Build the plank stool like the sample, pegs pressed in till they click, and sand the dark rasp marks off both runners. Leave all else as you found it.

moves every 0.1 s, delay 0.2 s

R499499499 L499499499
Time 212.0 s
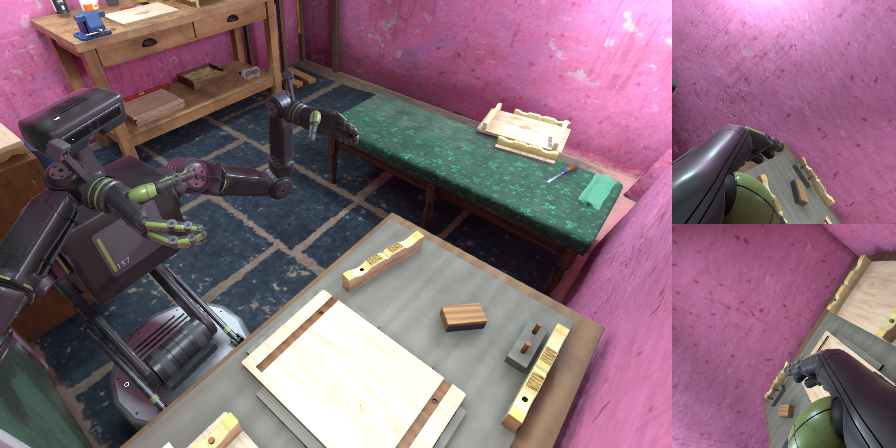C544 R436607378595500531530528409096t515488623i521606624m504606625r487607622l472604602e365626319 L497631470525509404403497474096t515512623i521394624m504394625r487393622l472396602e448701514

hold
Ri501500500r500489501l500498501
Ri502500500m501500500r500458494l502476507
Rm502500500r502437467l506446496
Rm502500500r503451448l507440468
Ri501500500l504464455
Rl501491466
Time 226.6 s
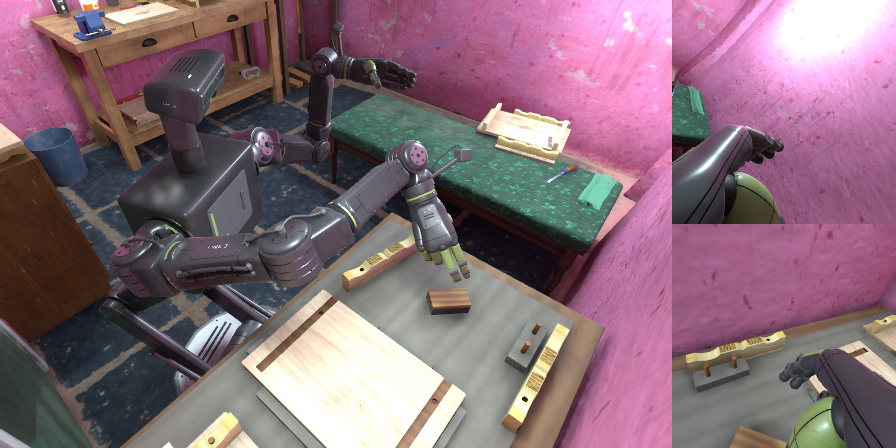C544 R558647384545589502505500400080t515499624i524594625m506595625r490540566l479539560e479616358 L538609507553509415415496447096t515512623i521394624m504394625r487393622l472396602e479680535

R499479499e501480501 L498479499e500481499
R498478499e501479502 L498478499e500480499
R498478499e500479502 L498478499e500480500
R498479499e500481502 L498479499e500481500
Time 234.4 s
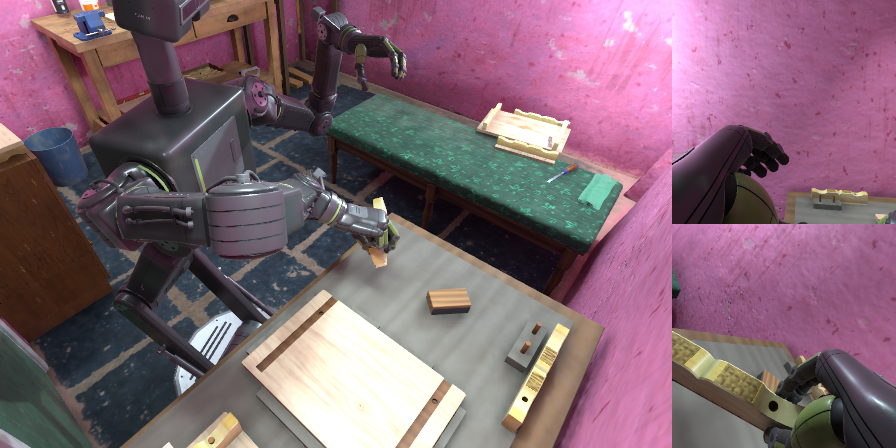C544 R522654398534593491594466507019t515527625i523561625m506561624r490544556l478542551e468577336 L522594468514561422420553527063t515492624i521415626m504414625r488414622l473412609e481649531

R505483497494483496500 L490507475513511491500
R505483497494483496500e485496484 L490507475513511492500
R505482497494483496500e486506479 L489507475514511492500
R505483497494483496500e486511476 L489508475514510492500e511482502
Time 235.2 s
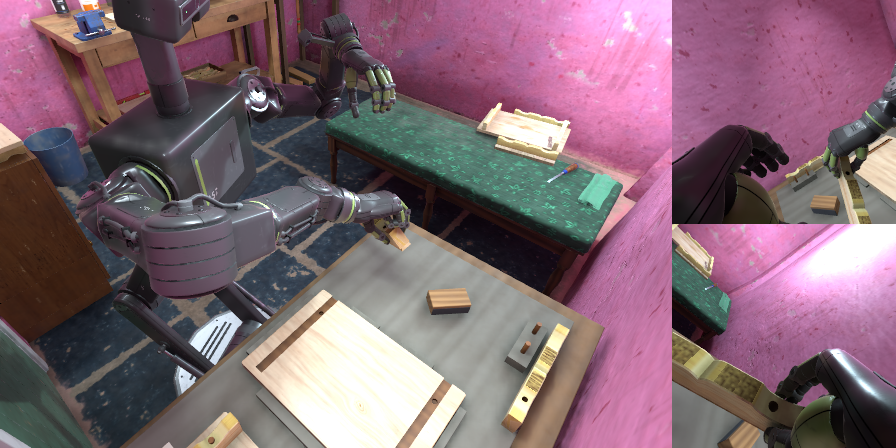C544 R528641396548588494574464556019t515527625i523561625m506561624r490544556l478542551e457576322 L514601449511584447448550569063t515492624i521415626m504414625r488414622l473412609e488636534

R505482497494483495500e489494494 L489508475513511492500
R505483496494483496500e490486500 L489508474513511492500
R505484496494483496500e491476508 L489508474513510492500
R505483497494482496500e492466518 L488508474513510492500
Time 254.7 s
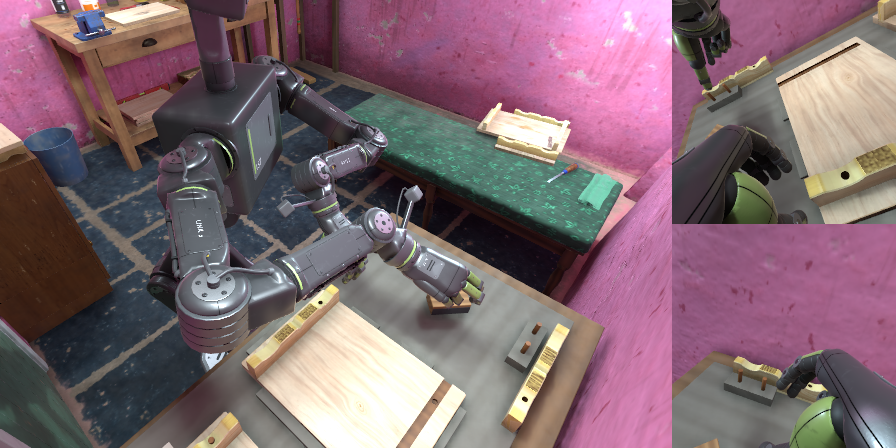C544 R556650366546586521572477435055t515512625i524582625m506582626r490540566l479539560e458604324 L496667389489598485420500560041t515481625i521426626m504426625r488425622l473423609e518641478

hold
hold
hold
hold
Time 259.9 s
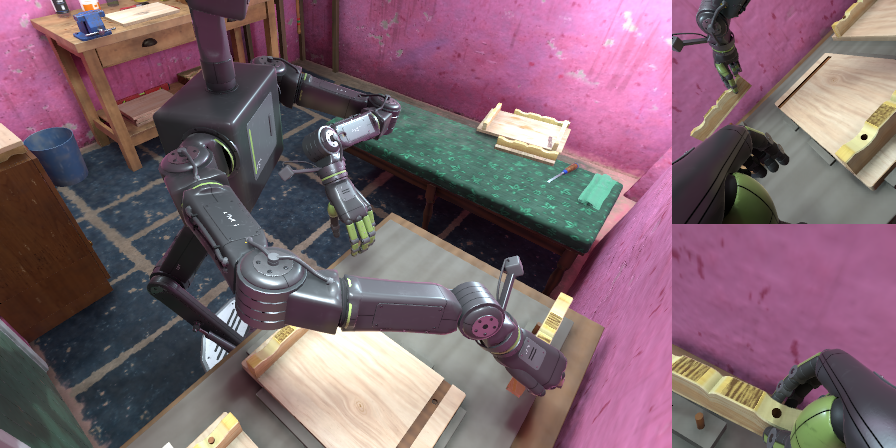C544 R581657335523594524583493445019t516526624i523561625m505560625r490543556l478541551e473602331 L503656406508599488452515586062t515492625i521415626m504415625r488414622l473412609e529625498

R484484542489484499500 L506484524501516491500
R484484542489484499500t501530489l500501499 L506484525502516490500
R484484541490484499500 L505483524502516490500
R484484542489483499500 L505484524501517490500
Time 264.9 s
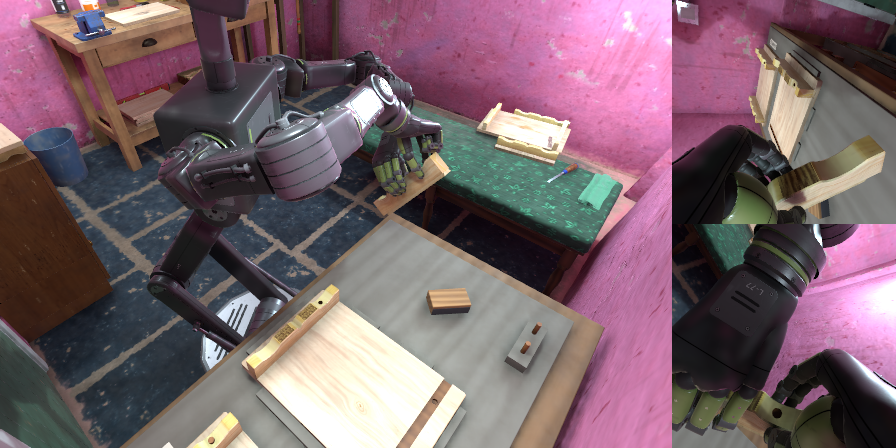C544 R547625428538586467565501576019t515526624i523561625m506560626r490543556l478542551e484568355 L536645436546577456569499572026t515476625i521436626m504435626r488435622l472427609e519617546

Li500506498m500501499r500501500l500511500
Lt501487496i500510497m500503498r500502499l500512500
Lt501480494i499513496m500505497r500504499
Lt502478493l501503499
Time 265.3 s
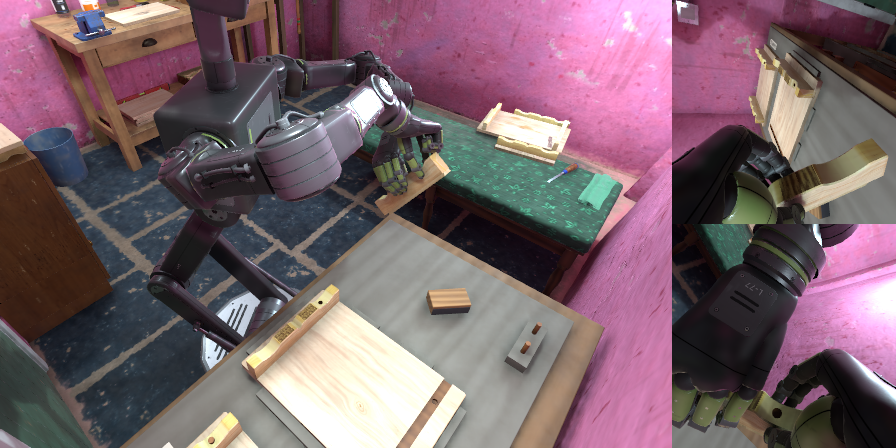C544 R547625428538586467565501576019t515526624i523561625m506560626r490543556l478542551e484568355 L536645436546577456569499572022t515474625i521437626m504437626r488437622l472434610e519617546

L500499500500500500500r500503499l501504499
Lr500504499
Li500512496l501503499
Rt499515496i499493498m500493498
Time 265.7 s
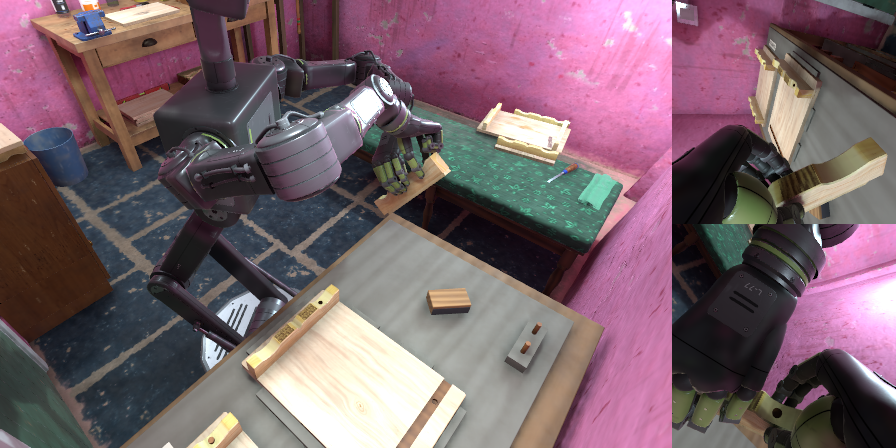C544 R547624428538586467565501576019t515527624i523561625m506560626r490543556l478542551e484568355 L536645436546577456570499572020t515473624i521439626m504438625r487438622l472438610e519617545

R498498499t500499500i500499500m500499500
Rt500498500i500502500m500502500 L499499500
R499498498t500496500i500504500m500504500
R495491502t500491500i500510500m500513499r500499502l500499501
R489479508t500486500i500520499m500522498r501497503l501497503
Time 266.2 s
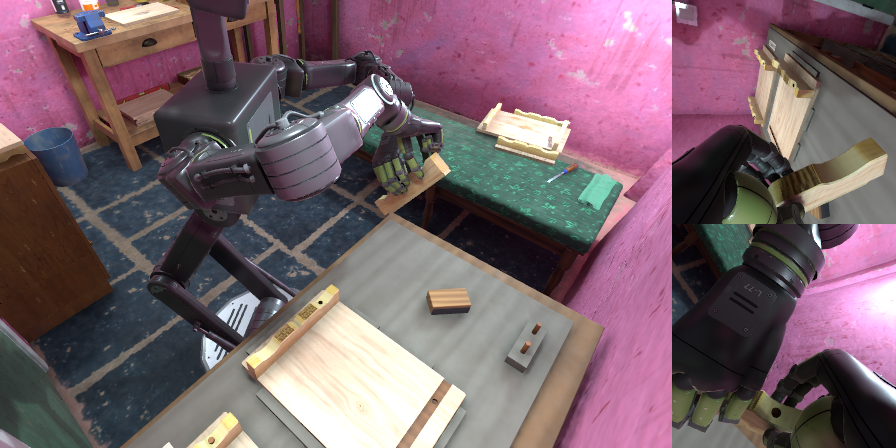C544 R547624428538587467565501576024t515524624i523564626m506563626r490543556l478542551e484568355 L536645436546577456570499572020t516473624i521439626m504438625r487438622l472438610e519617545

R483472504t500490500m500519498r500498506l500499504 Lt500479494l500501500
R481474487i500508500m500508500r500499504l501499503e480489487
R485484469502502499500t500499500m501499501r500500503l501499505
R492497457505506499500r500500502
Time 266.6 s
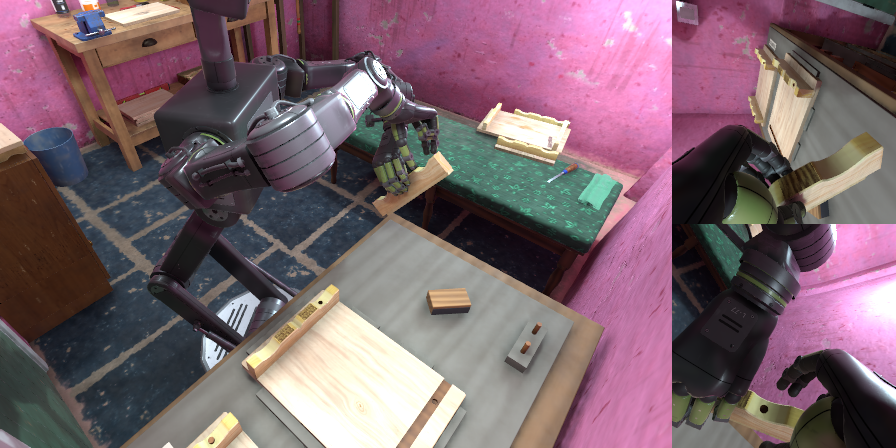C544 R542616429538586467565501576057t515512624i524583625m506585625r490540561l478540554e482565356 L536645436546577456569499572020t517473624i521438626m504438625r487439622l472440609e519617545

R498507457508510499500i500499500r500500502l500500504 Lt498479493i499513496m500504499r501504499l500501500
R503512465511513499500r500500502l500500502
R505513475512514499500r500500502
R506513481511514499500r500500502
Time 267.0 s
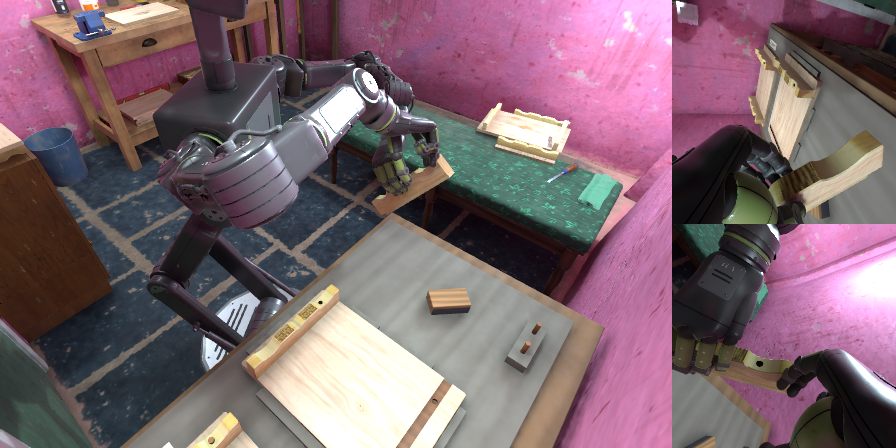C544 R540616411535589472574491566056t515511624i523582625m507582626r490540564l478539559e470570340 L536645436546577456569499572020t517473624i521438626m504438625r488439622l472440610e519618545

R506513483511514498500
R507513482511514498500 Lt497480494r500504498l501502500
R506513481512514498500e494514490
R506513481512514498500
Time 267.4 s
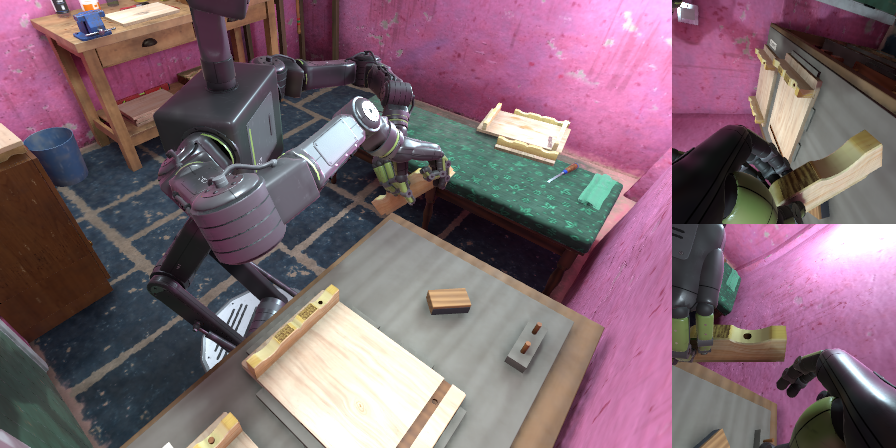C544 R542622404533592479585481549055t515511624i523582625m507582626r490540566l478539560e468576336 L536645436546577456569499572020t517473624i521438626m504438625r488440622l472440610e519618545

R506513481512514499500
R506513481511515499500
R506513482511515498500
R506513483512514498500
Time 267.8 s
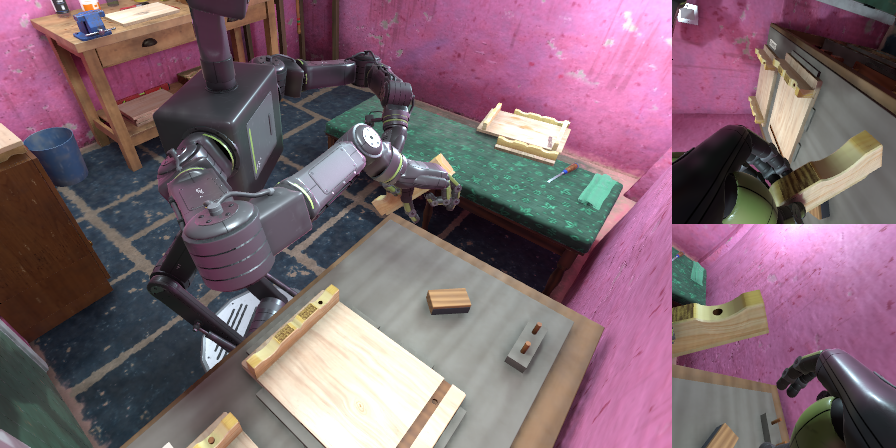C544 R546629395531594490593471523055t515511624i523582625m507582626r490540566l478539560e464584330 L536645436546577456569499572020t517473625i521439626m504439625r487440621l473441610e519617545

R506513482512514498500
R506513481511514498500 Lt496479494m501503499r501503499
R506513481511514498500
R506513482512514498500
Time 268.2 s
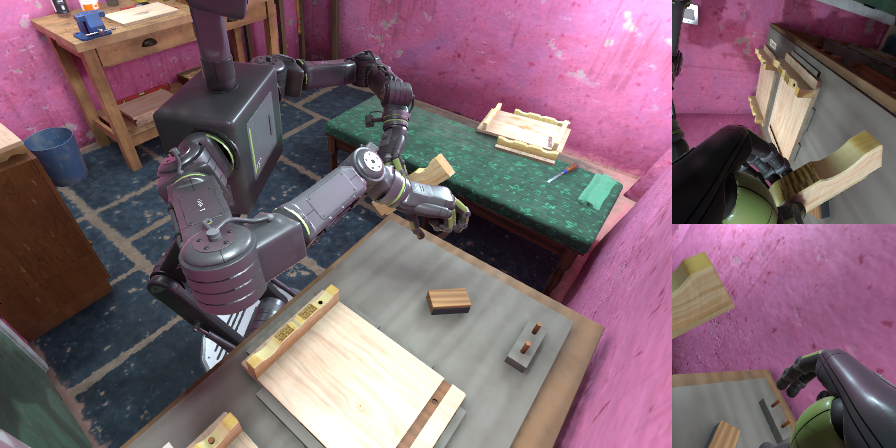C544 R549635387533594500594467497055t515511624i523582625m507582626r490540566l478539560e462591327 L536645436546577456569499572020t516473625i521439626m504439625r488440621l473441610e519617545

R506513482512514499500
R505513482511514499500
R505513482511514498500
R506513482512514498500
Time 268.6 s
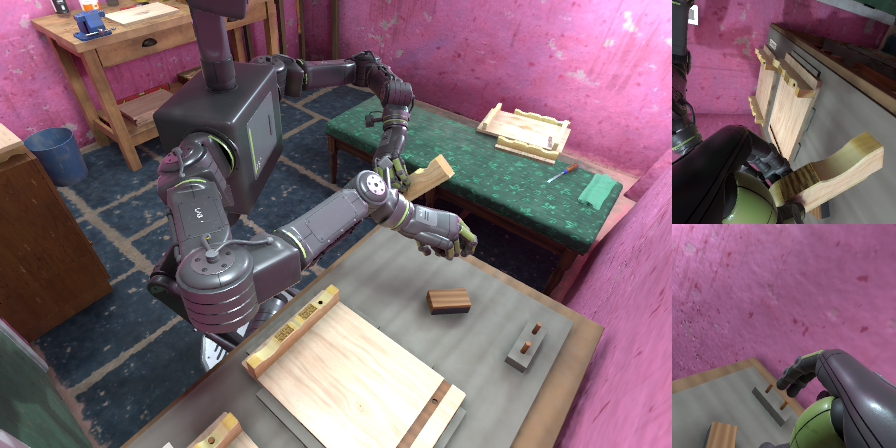C544 R551640380536593508591467475055t515511624i523582625m507582626r490540566l478539560e460596325 L536645436546577456569499572020t516474625i521439626m504439625r488440622l473441610e519617545

R506513483512514498500
R506514482512514498500
R505514483511514498500e499505499
R504512485510513499500e501505500 Le500498501
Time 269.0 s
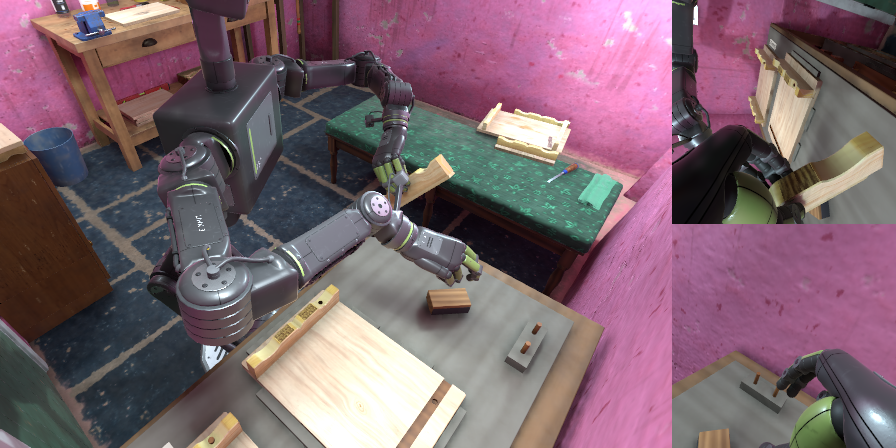C544 R555647372542589517581472448055t515511624i523582625m507582626r490540566l478539560e458602324 L536645436546577456569499572020t516474625i521439626m504439625r488440622l473441610e519617545

R503507489507509499500
R501503495
R499500500501501500500
R499498501
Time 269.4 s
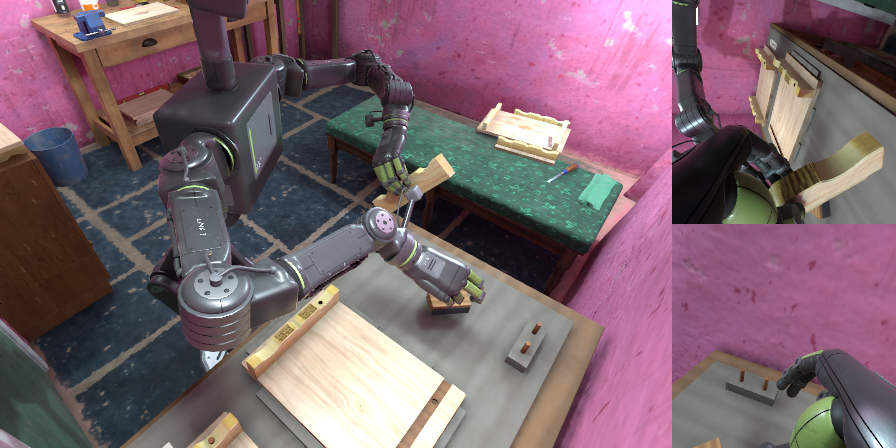C544 R557651367546586521573477435055t515511624i523582625m507582626r490540566l478539560e458604324 L536645436546577456569499572020t516474625i521439626m504439625r488440622l473441610e519617546

R499498501
B500500498
B499500492
Lt496479493i500512496m500502499l500502499 B498500482
B497500472
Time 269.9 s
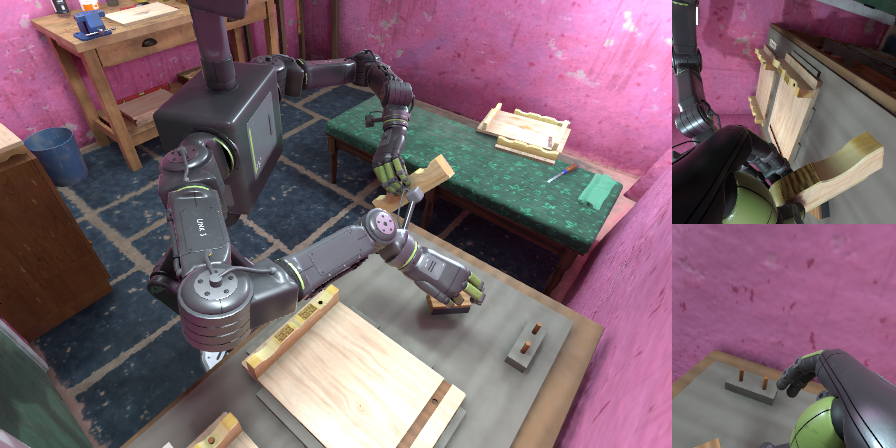C544 R556651367546586521572478435055t515511624i523582625m507582626r490540566l478539560e458604324 L536645436546577456569499572020t516474625i521439626m504439625r488440622l473441610e519617545

B496500463
B495500455
B495500447
B494500440
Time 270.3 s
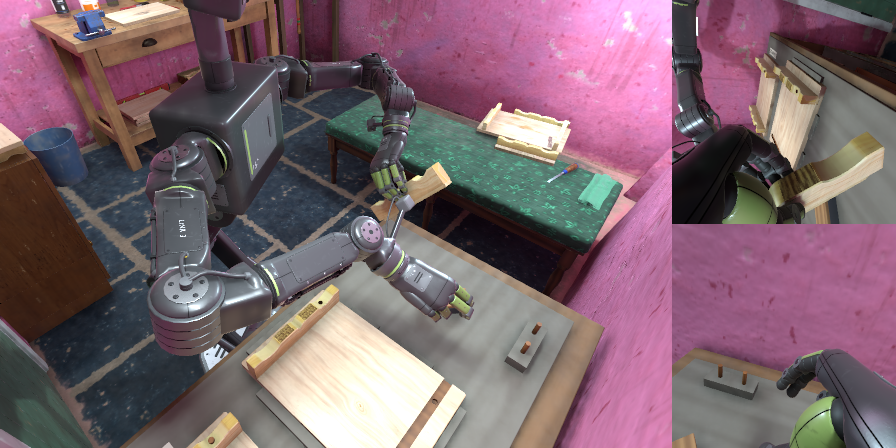C544 R548651358547587517567478429055t515511624i523582625m507582626r490540566l478539560e447604322 L533645428543577453575499566020t516474625i522439626m504438625r488440622l472441609e525617539

B493500434
B492501429
B492501425
B492500421
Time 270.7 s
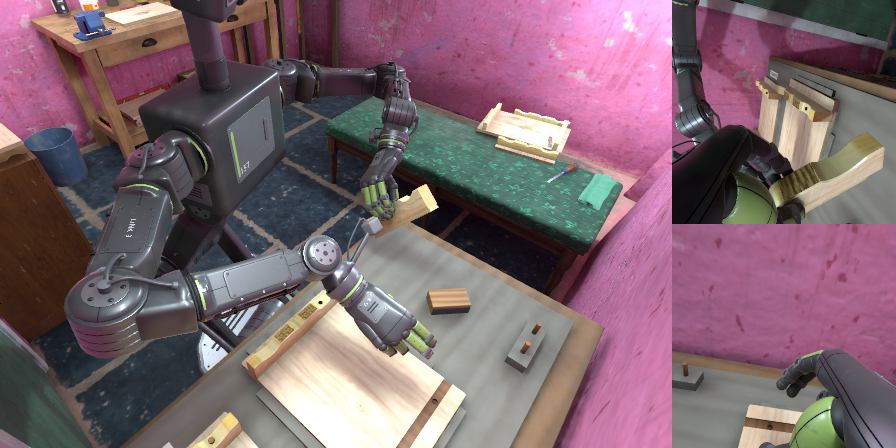C544 R524651337550587508552478417055t515511624i523582625m507582626r490540566l478539560e413604323 L523645409532577445587499550020t516474625i522439626m504438625r488440622l472441609e539617516

B492500418
B492500417
B492501418
B491501420
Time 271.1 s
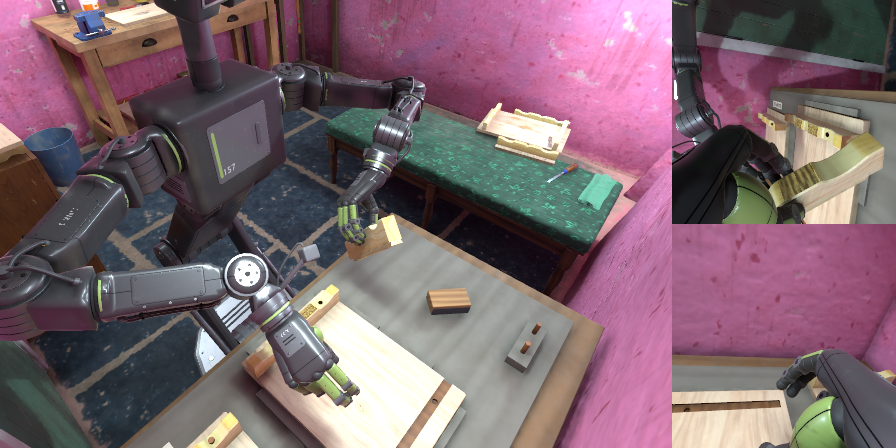C544 R494651321550586497534478408055t515511624i523582625m507582626r490540566l478539560e387604329 L508645392520577440595499531020t516474625i522439626m504438625r488440622l472441609e545617496

B491500422
B492500426
B493500429
B494500436
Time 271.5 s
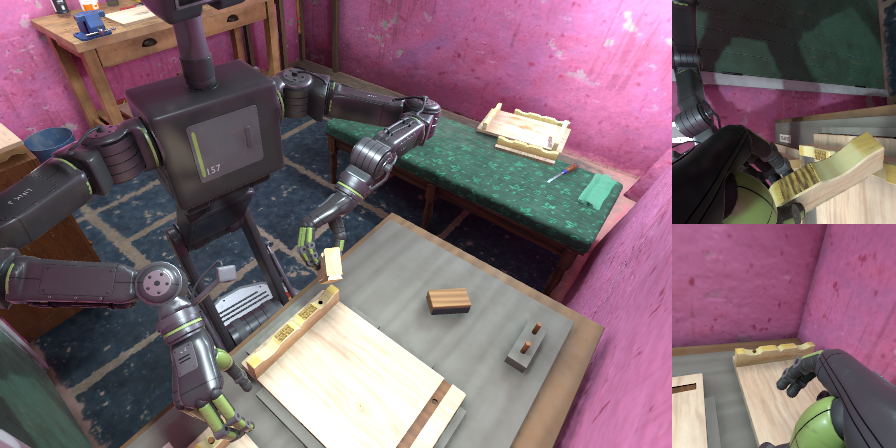C544 R457651311548586485511478403055t515511624i523582625m507582626r490540566l478539560e355604344 L488645376505577437600499507020t516474625i522439626m504438625r488440622l472441609e549617469

B494500442
B495500449
B496500457
B496500466
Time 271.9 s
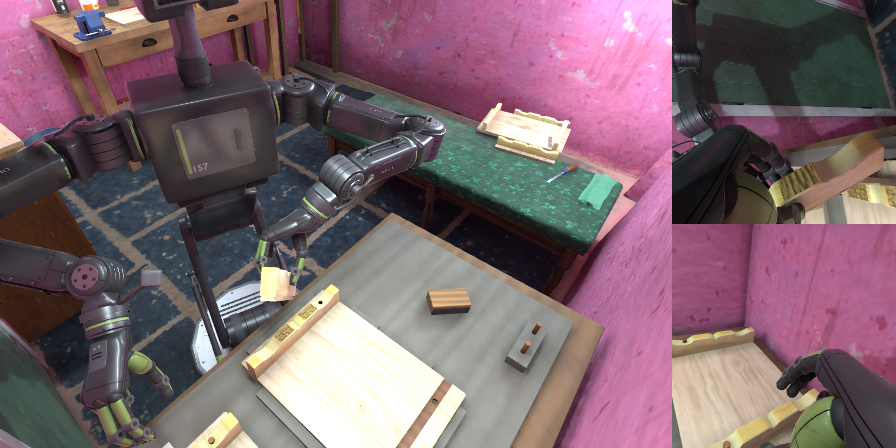C544 R426651309544586476491478403055t515511624i523582625m507582626r490540566l478539560e332604362 L469645367493577437599499488020t516474625i522439626m504438625r488440622l472441609e547617446

B497500475
B498500484
hold
Lt495479493m500502500l502501500
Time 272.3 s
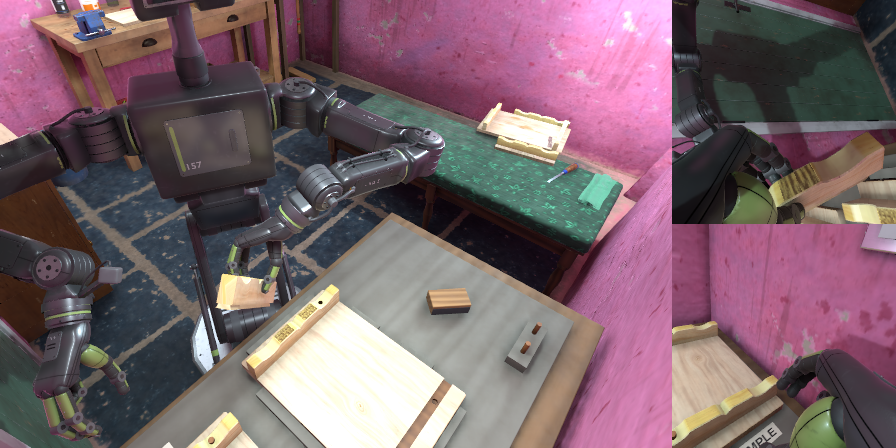C544 R408651311541586471480478405055t515511624i523582625m507582626r490540566l478539560e320604375 L457645364486577438597499476020t516474625i522439626m504438625r488440622l472441609e543617433

hold
hold
hold
hold
